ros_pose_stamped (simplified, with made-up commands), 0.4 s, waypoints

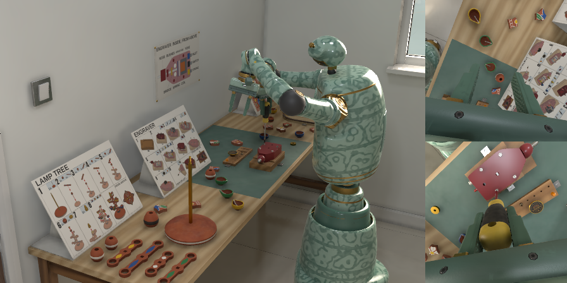R 390 -70 241, -4 2 -100, 63 78 0, 31. L 456 332 374, 20 18 -96, 98 -1 20, 48. Base. Camera 117 2371 1079, 20 -91 -38, -98 -21 1
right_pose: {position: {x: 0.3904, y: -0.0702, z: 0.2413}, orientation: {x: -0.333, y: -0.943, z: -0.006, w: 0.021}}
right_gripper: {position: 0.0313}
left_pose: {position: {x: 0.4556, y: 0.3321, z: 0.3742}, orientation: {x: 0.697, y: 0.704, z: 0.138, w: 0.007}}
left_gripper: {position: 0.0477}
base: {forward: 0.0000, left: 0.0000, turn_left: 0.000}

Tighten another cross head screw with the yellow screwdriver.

right_pose: {position: {x: 0.3909, y: -0.0701, z: 0.2415}, orientation: {x: -0.316, y: -0.949, z: -0.006, w: 0.018}}
right_gripper: {position: 0.0003}
left_pose: {position: {x: 0.4553, y: 0.3321, z: 0.3746}, orientation: {x: 0.697, y: 0.704, z: 0.138, w: 0.007}}
